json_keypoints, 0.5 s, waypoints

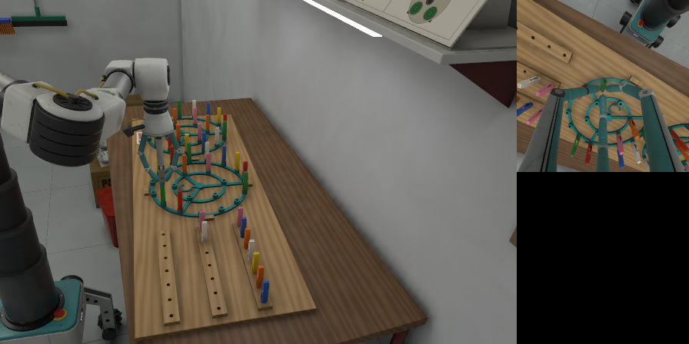R 454 -128 109, 1 -3 -100, 0 100 -3, 13, tips 0 -13 200, 12 7 199, -10 6 199. Base. Camera 436 -1111 769, 24 81 -54, 97 -24 7
{"arm": {"points": [452.6, -124.1, 229.3, 454.3, -144.3, 109.9, 454.4, -111.0, 108.9], "thumb": [0.0, -13.2, 200.2], "index": [12.1, 7.0, 199.5], "middle": [-10.4, 6.0, 199.1]}, "base": [0.0, 0.0, 0.000]}

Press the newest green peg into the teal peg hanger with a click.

{"arm": {"points": [452.3, -124.5, 227.1, 454.1, -138.0, 107.5, 454.1, -118.0, 106.9], "thumb": [0.0, -4.2, 198.8], "index": [3.2, 1.3, 198.1], "middle": [-2.7, 1.4, 197.7]}}
